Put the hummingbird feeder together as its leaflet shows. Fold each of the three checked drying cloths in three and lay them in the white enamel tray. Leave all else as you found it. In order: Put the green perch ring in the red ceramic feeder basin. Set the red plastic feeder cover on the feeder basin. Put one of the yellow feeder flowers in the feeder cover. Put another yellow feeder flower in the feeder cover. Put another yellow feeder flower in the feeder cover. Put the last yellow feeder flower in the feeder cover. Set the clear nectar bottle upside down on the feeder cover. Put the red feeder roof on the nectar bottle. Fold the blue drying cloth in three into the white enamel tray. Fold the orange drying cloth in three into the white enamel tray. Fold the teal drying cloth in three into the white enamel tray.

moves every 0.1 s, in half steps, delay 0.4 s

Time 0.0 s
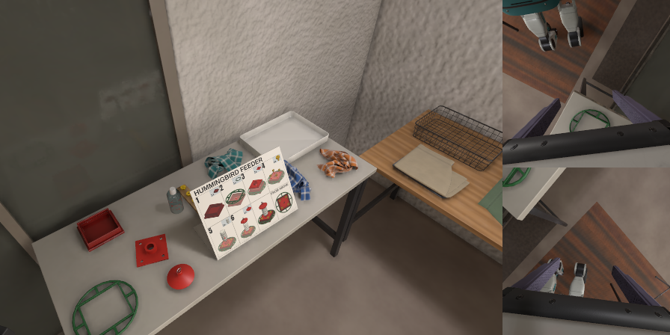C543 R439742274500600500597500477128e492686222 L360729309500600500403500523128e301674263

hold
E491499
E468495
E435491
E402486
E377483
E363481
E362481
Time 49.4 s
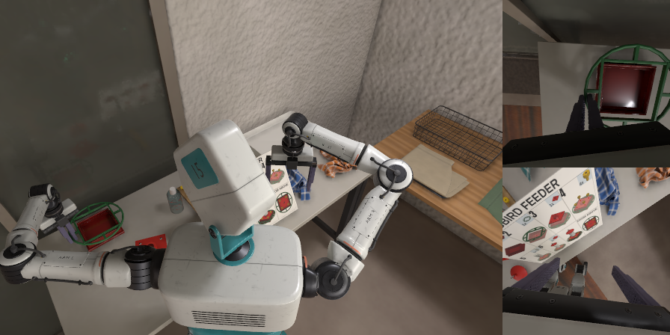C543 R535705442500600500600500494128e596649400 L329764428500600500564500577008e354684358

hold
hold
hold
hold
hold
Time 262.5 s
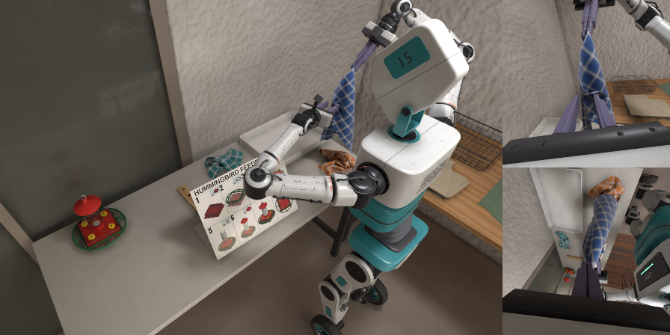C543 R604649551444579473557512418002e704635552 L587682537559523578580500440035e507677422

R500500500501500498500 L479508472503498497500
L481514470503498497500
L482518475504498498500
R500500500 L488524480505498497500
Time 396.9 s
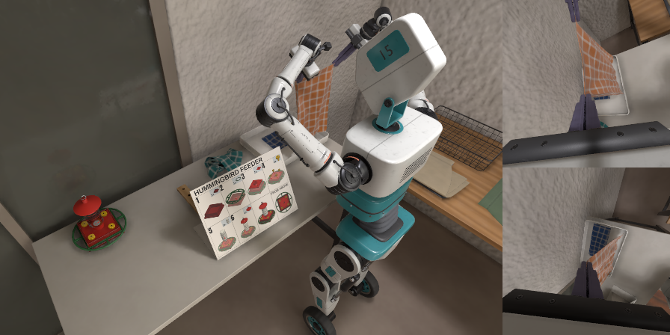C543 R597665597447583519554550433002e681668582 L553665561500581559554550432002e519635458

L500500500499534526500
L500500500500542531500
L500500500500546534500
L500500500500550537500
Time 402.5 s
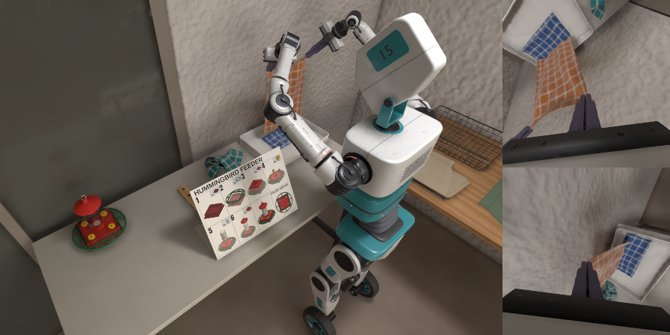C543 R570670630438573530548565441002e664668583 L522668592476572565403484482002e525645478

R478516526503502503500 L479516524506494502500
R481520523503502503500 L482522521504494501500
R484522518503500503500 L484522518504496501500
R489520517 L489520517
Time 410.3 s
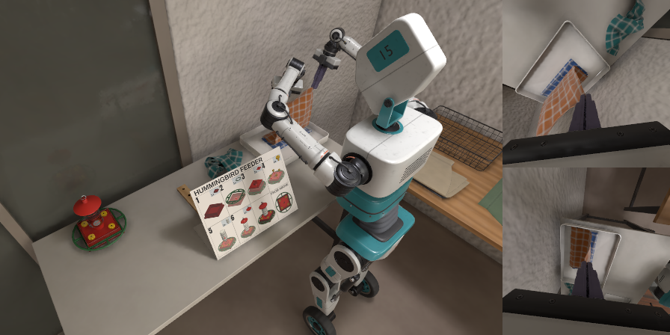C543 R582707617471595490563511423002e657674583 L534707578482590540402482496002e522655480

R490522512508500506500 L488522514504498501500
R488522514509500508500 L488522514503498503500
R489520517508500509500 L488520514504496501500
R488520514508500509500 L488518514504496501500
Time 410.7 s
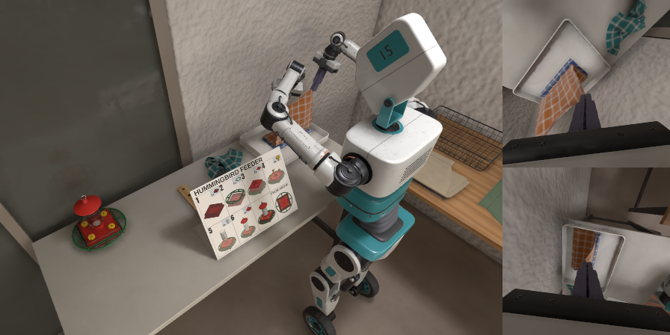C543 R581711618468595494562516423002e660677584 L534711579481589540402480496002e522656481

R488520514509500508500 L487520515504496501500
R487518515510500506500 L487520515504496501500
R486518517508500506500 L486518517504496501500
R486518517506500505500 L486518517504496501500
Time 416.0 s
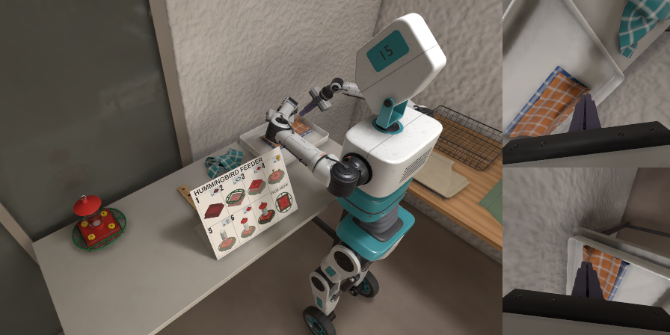C543 R572756628444580522553555435002e677703581 L526756589470586541405469495002e528680491

R513516485 L516516485493506502500
R513516485 L514516483494506500500
R513516485 L514516483496506502500
R511516483 L511516483495506503500
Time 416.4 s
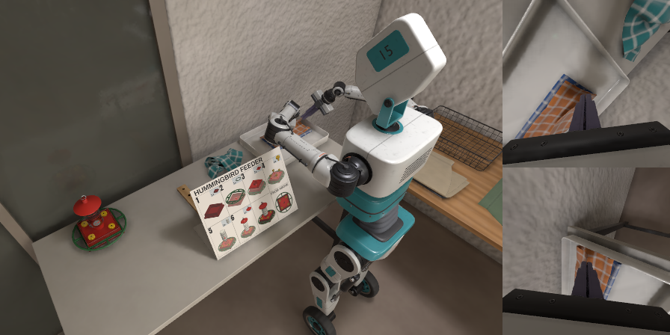C543 R575759625444580522553555435002e681704580 L529760585470588538405468500002e527680490

R513516485 L514516483493506502500
R513516485 L516516485494506500500
R510514488 L513514485496506502500
R509510489 L510512488496504502500
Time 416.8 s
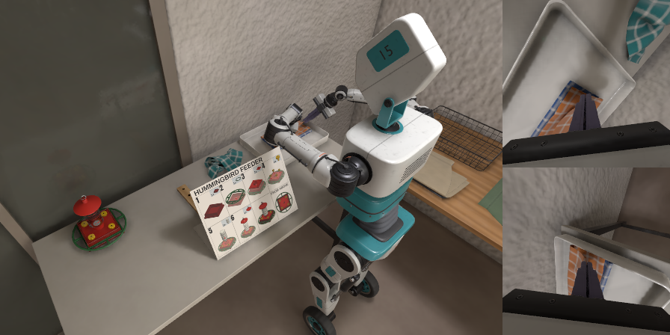C543 R578763622444580522553555435002e685705578 L532763582471589536406467506002e526681490

R508510491 L508508491
R505508494 L506506492497502500500
hold
hold
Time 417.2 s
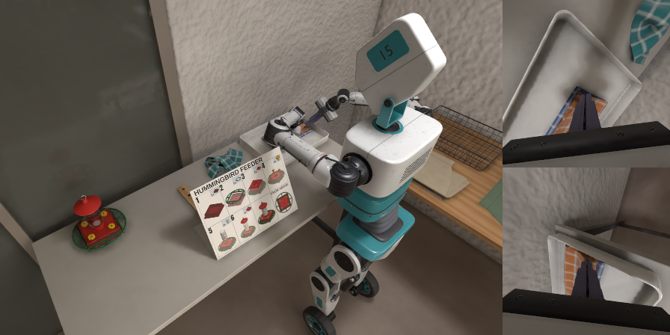C543 R580766619444580522553555435002e688706577 L535766578471590534407466511002e526681490

hold
hold
R500494497500500500528 L501496498500500500528
R501490496 L503492497
R504488495 L504488495
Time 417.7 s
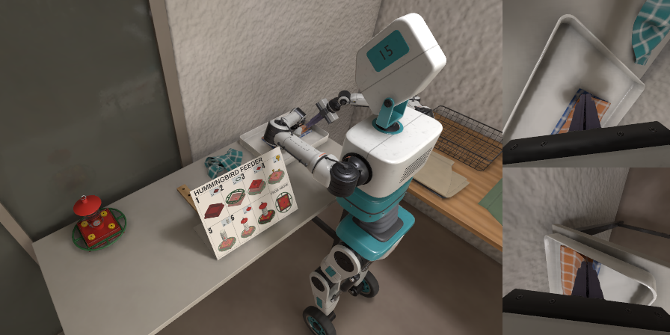C543 R581767618444580522553554435002e689706577 L536767577471590533407466512002e526681490

R508490494 L506490492
R510492488 L509492489
R513494485 L513492485
R516494482 L516492482
R518492479 L517492480
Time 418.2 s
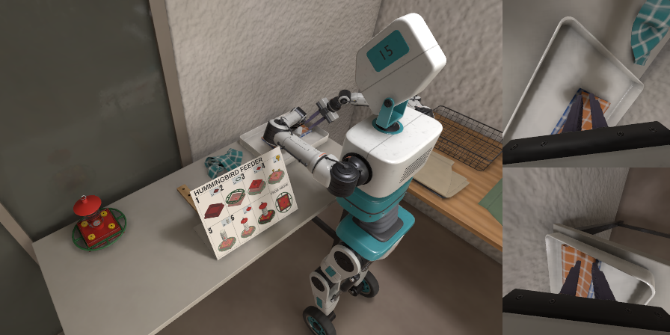C543 R582766617444580522553554435030e690705577 L536766576471590533407466512027e526680490

R517490477 L518490479
R517486480 L517486477
R517480480 L515480479
R516472482 L514472483
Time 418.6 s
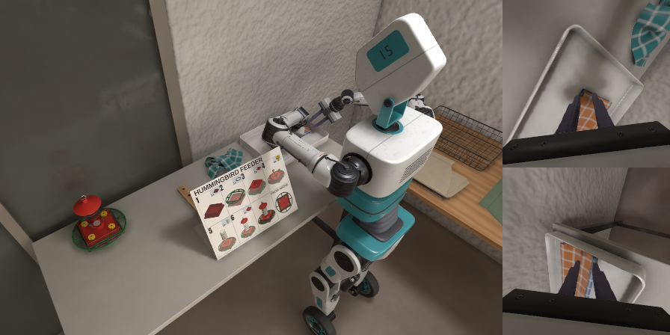C543 R584764614444580522553555435030e693704576 L539764573471590533407466512030e525678489

R510458485 L513458488
R506452490 L508452491
R504468495 L502468494
hold
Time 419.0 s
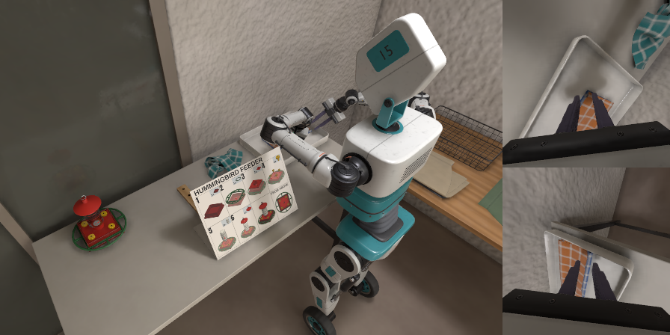C543 R588761609444580522553555435030e698702575 L542761568471590533407466512030e523675487

hold
R498500499 L502500501
hold
hold
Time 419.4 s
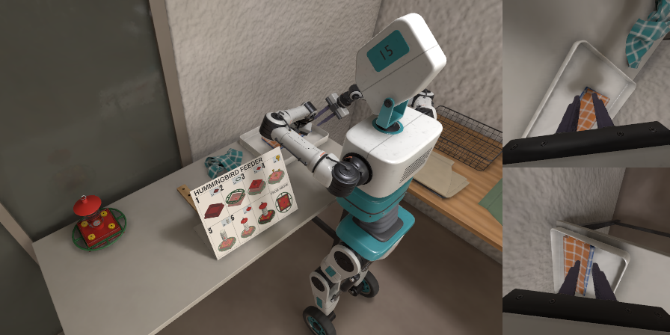C543 R590752607444580522553555435030e701698575 L544752566471590533407466512030e522670485

L494502498500498500500
L468506491497490497500e492492491
L426510476491476492500e481488479
L382512460489460485500e469484463
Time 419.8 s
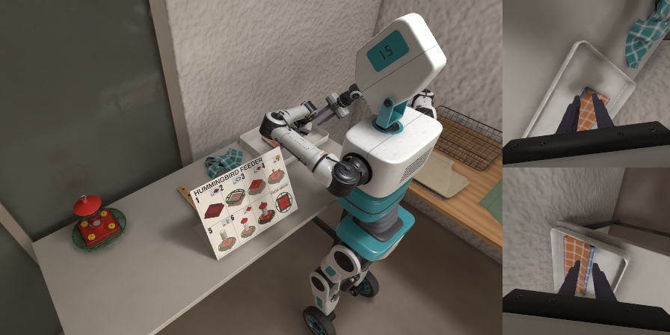C543 R590752607444580522553554435030e701698575 L545752566471590533407466512030e522670485

L349510443490448478500e460480451
L334502436492440475500e458482441
L338492431499436473500e460484439
L353484433506438474500e464482438
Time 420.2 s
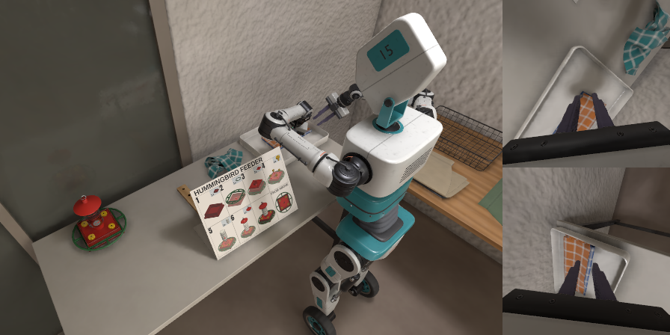C543 R590752607444580522553555435030e701698575 L537753564471592527405468505030e520669483

L375480444511446478500e472486447
L409482459509460484500e482492459
L447488476506478492500e490494478
L479494490501490498500
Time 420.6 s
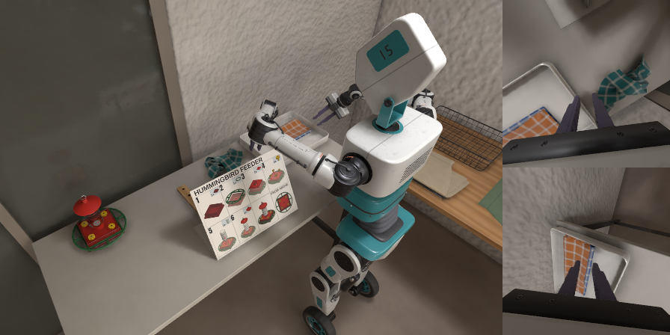C543 R590752607444580522553554435030e701698575 L503754551480597512408485465030e511665471

L497498497500498500500
L502500501
hold
L500502500499500502512
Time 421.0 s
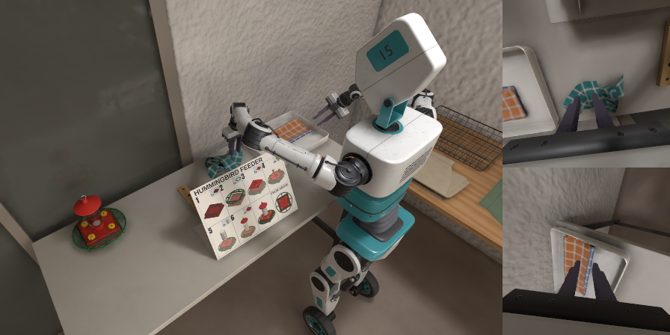C543 R590752607444580522553554435030e701698575 L482751542489598514422500438030e507663462

L500512500
L499522502500498500500e497516500
L496532502500496500500e494530500
L493538502500494500500
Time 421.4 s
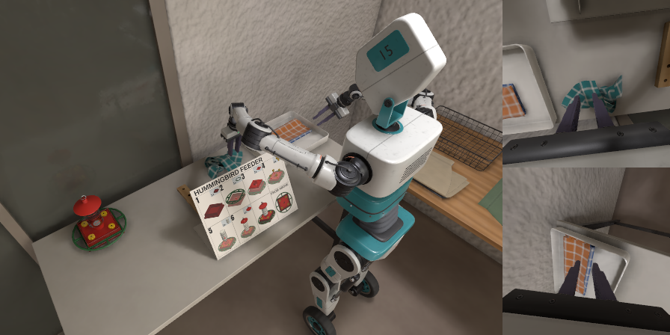C543 R590752607444580522553554435030e701698575 L481750541489598514422500437030e507663462

L494542500500494500500
L496540502500494500500
L496540502
L495542503502496501500
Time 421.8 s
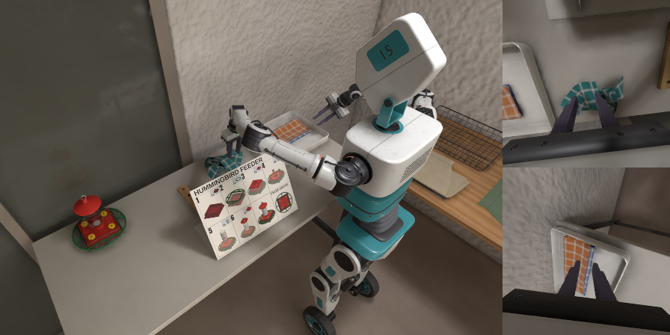C543 R590752607444580522553554435030e701698575 L481755542489598513423500436042e506667463

L495542503
L496538505
L499532504
L500526503
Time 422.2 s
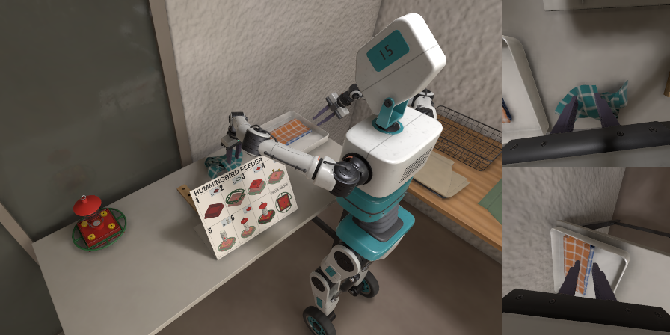C543 R590752607444580522553554435030e701698575 L480764542489599512426500433042e506672465

L499518502
L499514502
L500510500
L500508500
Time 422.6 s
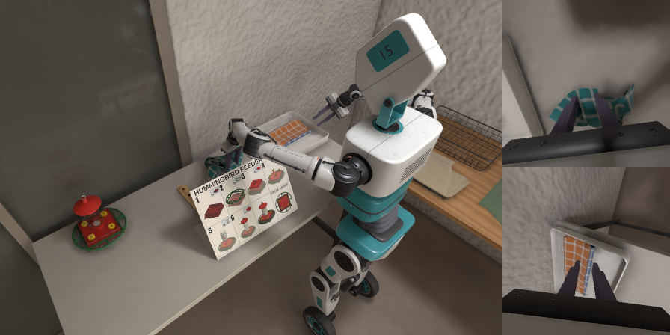C543 R590752607444580522553554435030e701698575 L479772543488598513427500432042e507677467

hold
L500504500
hold
hold
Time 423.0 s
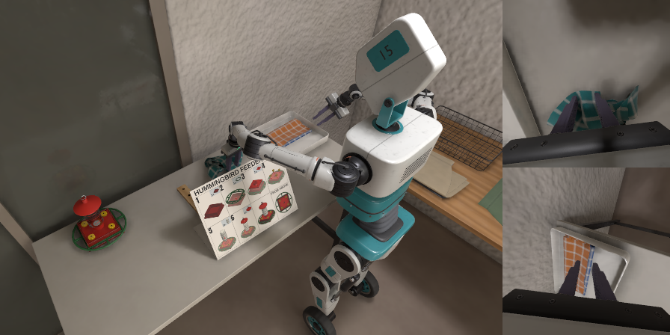C543 R590752607444580522553554435030e701698575 L479775543488598513427500432042e507680468

L500504500500500500490
L500506500500500500490
L500506500498500499490
hold
L500506500499500502490
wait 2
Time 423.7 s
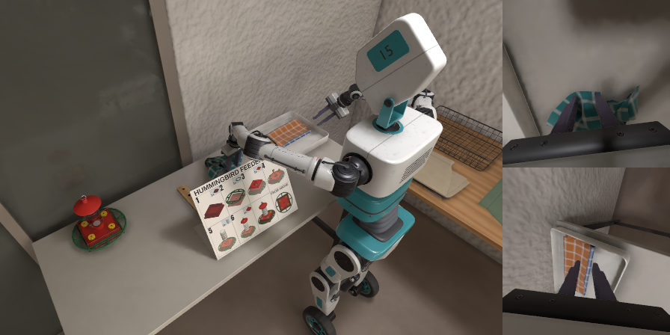C543 R590752607444580522553555435030e701698575 L479776543488598513427500432041e507680468

hold
hold
L500506497500500500490
L500506497500500500490
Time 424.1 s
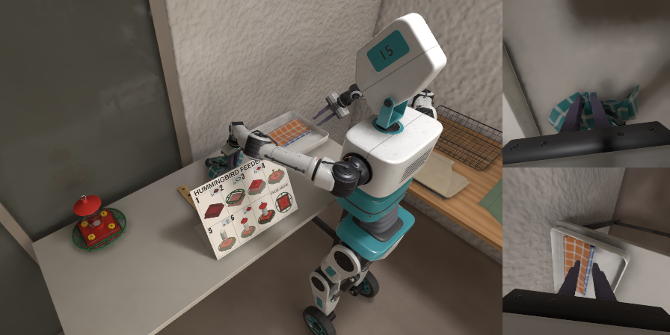C543 R590752607444580522553555435030e701698575 L479776543487598513427499432022e508680469

L500506497498500499494
L500506497498500499494
hold
hold
hold
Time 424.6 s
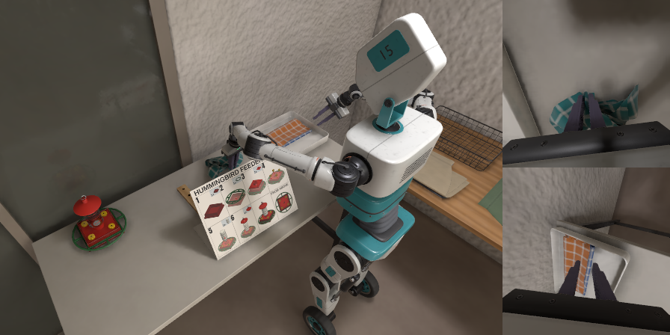C543 R590752607444580522553554435030e701698575 L479776543487598513427500432012e508680468

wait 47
R501498498499500502510 L500492500
R503494497496498502500 L500474500
R505492497495498503500 L500450500503498503500
R505490497495498503500 L502430501507498504495
R509488492492498504500 L502420501509498505500
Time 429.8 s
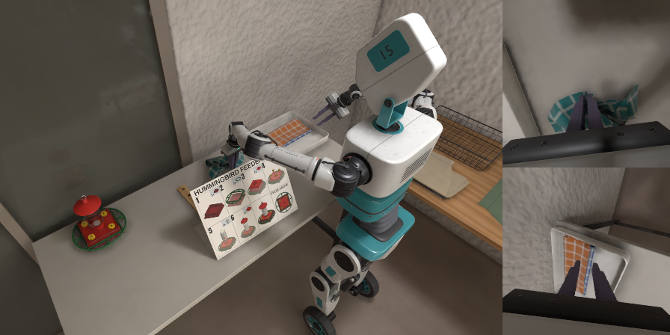C543 R590752607444580522553555435030e701698575 L479776543488598513427500432007e508680468

R509486492490498505500 L502422504510498506500e495444469
R509484492489498507500 L502424504510498506500
R512484492489496507500 L502422504512496505500
R511484491489496507500 L503424503513496503500
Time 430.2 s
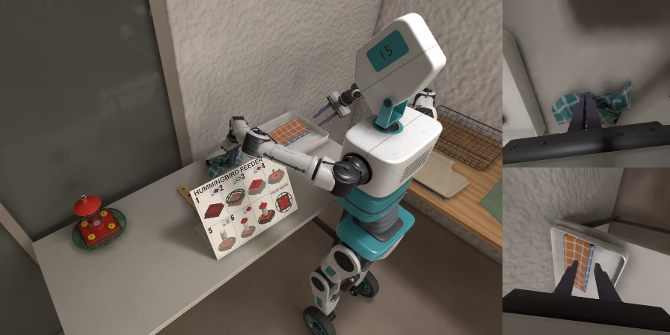C543 R591751606442580518552553433040e702697574 L479766543486598515427500431004e506673465

R511484491489496507500 L505426504513494503500
R511482491489496507500 L506434505515488497500
R511482491489496507500 L510440506518484491500
R511484491488498505500 L513444506519480487500
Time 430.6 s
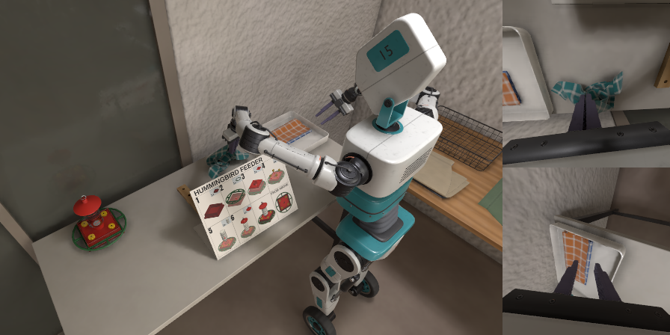C543 R593747604439578511551550431040e706695573 L479748544481596523429503430003e505662457

R511484491488498505500 L513446506519480487500e500478469
R509484492489496507500 L510446506520480488500
R511484491489496507500 L510444506520480488500
R511484491489496507500 L510444506520480488500
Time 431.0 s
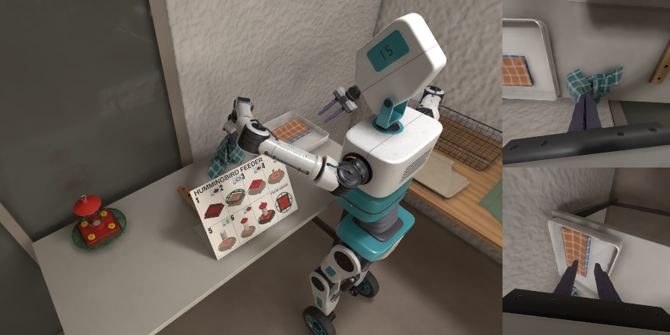C543 R596743602435576503551547428040e709693571 L481734545480593532435512425003e504656450

R511482491489496507500 L512444505520478488500
R511484491490498505500 L513444506520478488500
R511488491489498507500 L510444506520480488500
R508488491489496507500 L510444506522480487500
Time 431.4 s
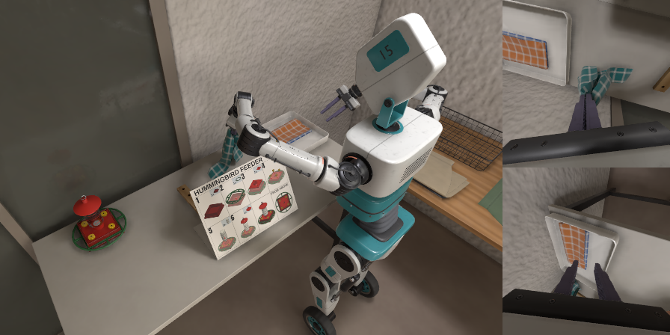C543 R598740600431572495551543425040e711692570 L484721546483589543449529419003e504652443

R508488491489496507500 L510446506520480486500e505484475
R508488491489496507500 L512450505519482484500
R511490491488496505500 L515452504517484483500
R509492489488496505500 L517456504515486479500
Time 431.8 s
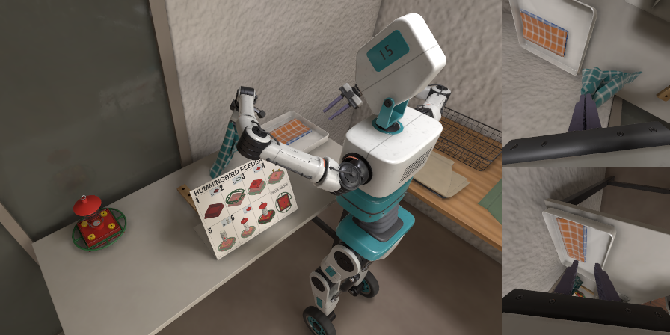C543 R600736598428568488550540423040e714691568 L486709547482583553465546418003e504649436

R508490491489498507500 L519462506514488475500
R508488491490498505500 L520464504514488475500
R508488491490496505500 L520462504514488475500
R511490491489496507500 L520462504514488475500
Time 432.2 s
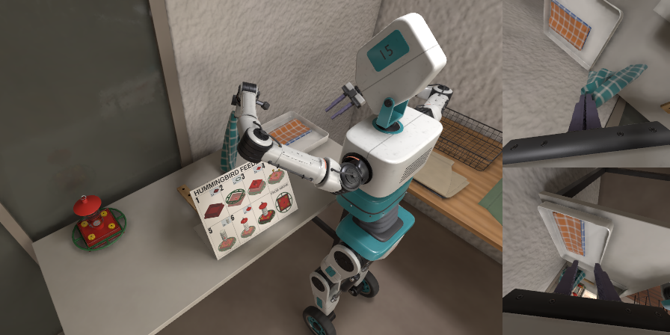C543 R602734596425564480551535421040e715690567 L489698548484576562483560422003e505647431

R511490491489498507500 L519462506514488475500
R508488491489496507500 L519462506514488475500
R508488491489496507500 L517460504515488473500
R508490491489496507500 L517462504515488473500e503496484
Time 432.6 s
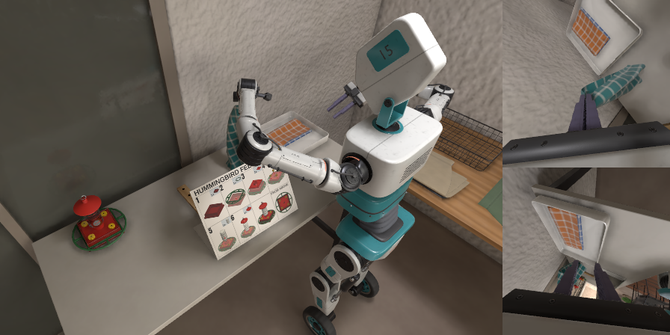C543 R604731594423559474551531420040e716689567 L493689549491572569503569428003e505648428

R509490489489498507500 L520462504514488475500e504494485
R511488491489498507500 L520460504514488475500
R511488491489496507500 L517460504514488475500
R508488491488496505500 L515462504514488475500
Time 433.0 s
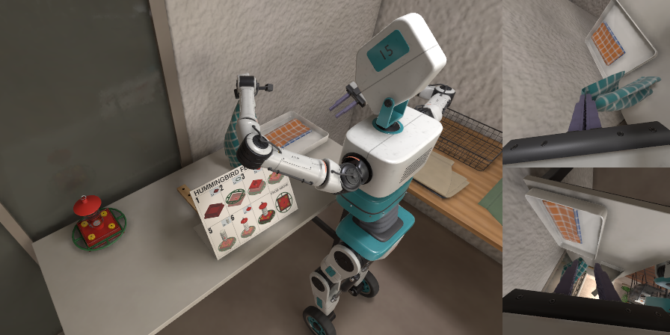C543 R606729592421552468551527419040e717689566 L497681550498566575523574436003e504648425

R508488491488496505500 L520462504514488475500
R509488492489496507500 L529464503512492473500
R511488491489496507500 L536470501510496472500
R509490492489498507500 L541476501507500470500
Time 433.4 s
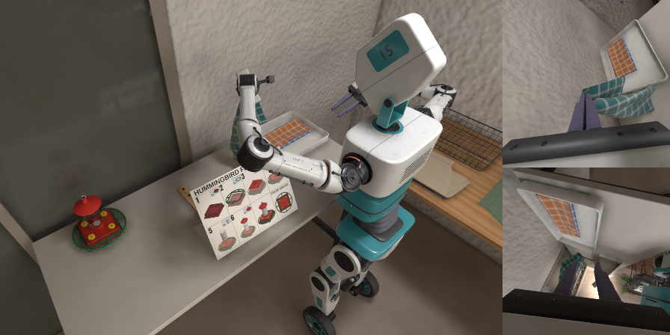C543 R608726590419545462552523418040e718689565 L501672551503558582543573447003e505648422

R509488492489498507500 L547478500506502468500
R509488492489496507500 L552478500507502470500
R509488492489496507500 L552480500507504470500
R508488491489496507500 L551478499506504468500
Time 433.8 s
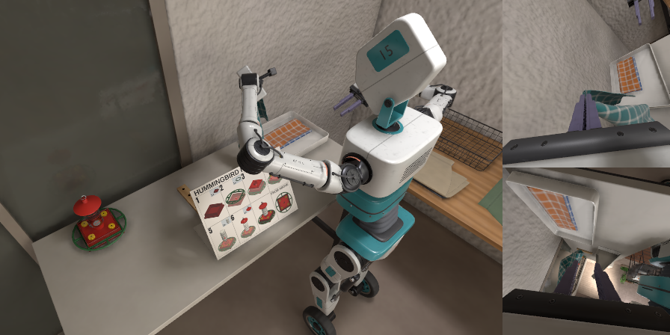C543 R610724588419538456553518417040e718689565 L507665552508549587560567456003e505648420

R511488491490496505500 L550478500506504468500
R511488491490496505500 L552478500505504470500
R511488491489498507500 L552478500505504470500e500500497
R509490492489498507500 L555484497505504473500
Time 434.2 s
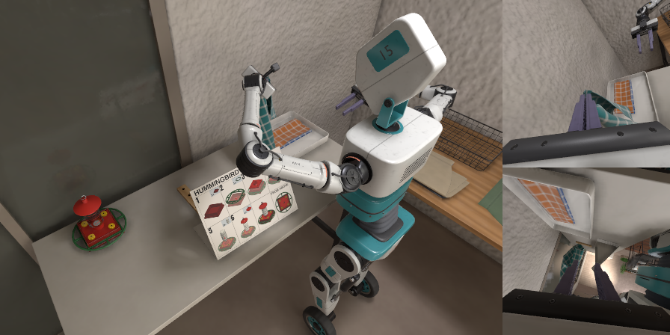C543 R612721586418530451554514417040e718689565 L518660552520542589573553458003e504650419

R509490492489496507500 L560490494504506474500
R509488492489496507500 L569498490502508476500
R509488492489496507500 L576504488501510480500
R511488491489496507500 L578508485500512482500
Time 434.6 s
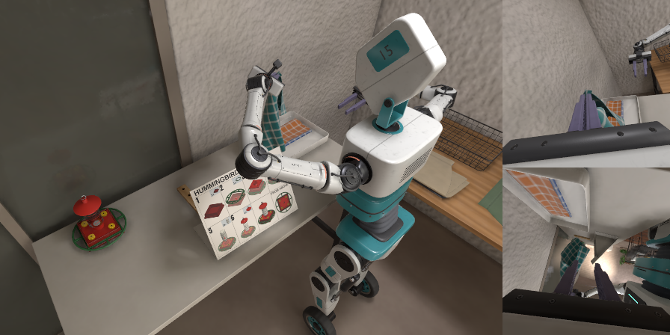C543 R614718584418523448556511418040e719689564 L529655552531533589583536458003e504651418

R511488491488496505500 L578510485498512480500
R509488492488498505500 L578510485498512480500
R509488492489498507500 L580508486499512483500
R508490494492498506500 L580508486499510483500
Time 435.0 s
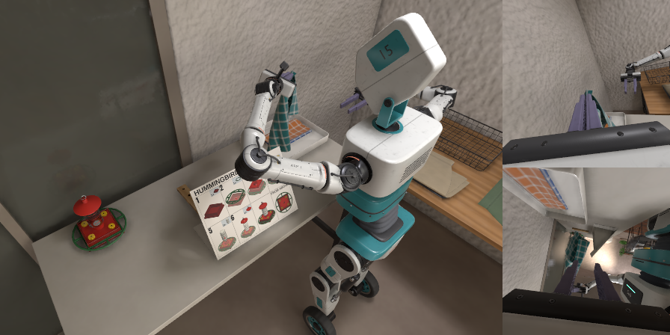C543 R616716583418514444557507418040e719690564 L544654550541525588586522454003e503652418

R507492495493498505500 L575510485499510483500
R505494497495498503500 L560508488499510486500
R504496495496498502500 L543506492499508489500
R503498497 L522502495
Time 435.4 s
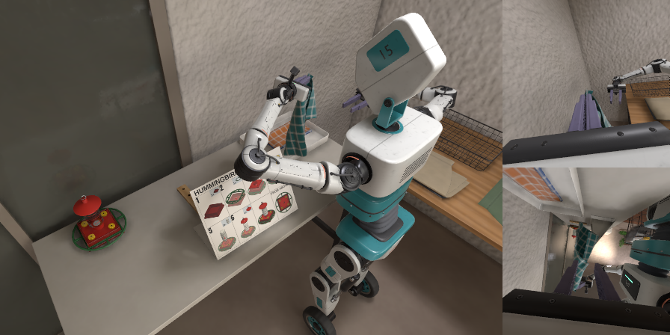C543 R618713581419505441559502419040e719690564 L561656546551519584584510446003e503653419

hold
hold
L500500500
hold
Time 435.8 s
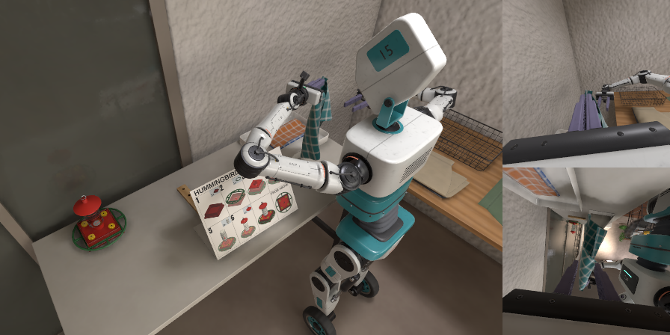C543 R620712580420501440560500420040e719690564 L574658544558514580581501441003e502654422

hold
hold
hold
hold
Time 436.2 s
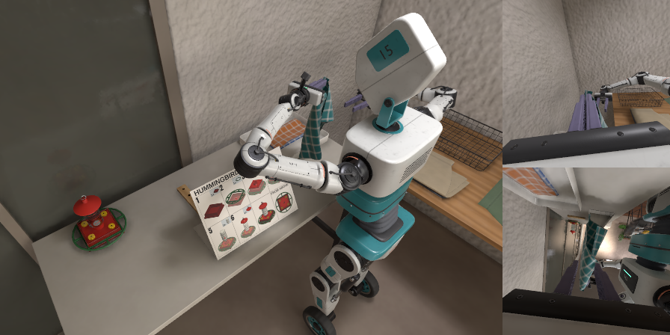C543 R620712580420501440560500420040e719690564 L575658544559514580581500441003e502654422

hold
hold
hold
hold
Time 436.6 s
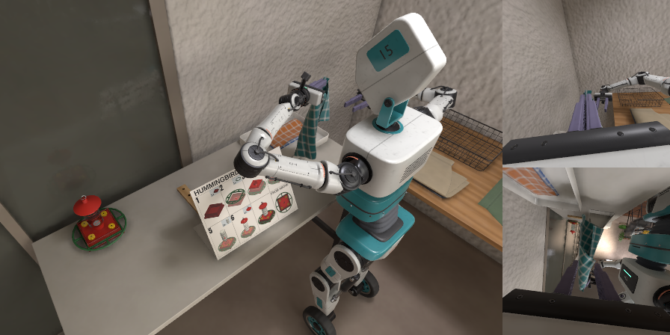C543 R620712580420501440560500420040e719690564 L575658544559514580581500441003e502654423

hold
hold
hold
hold
